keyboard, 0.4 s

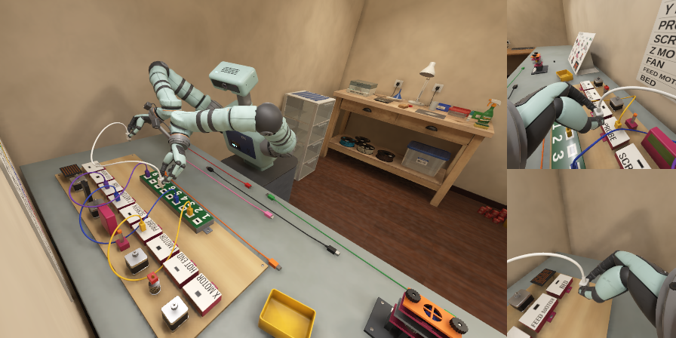R -446 402 847, -48 71 -52, -74 0 68, 5, tips 14 26 104, 13 49 105, 6 38 53. L -220 402 561, -48 71 -52, -74 0 68, 4, tips 14 -27 104, 14 -50 105, 5 -37 53. Base. Camera 565, 6 51 86, 99 -12 0

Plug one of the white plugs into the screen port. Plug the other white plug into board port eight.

R> d3 r2 w1 x5 L> d3 r2 w1 x4 B 1 0 0.0
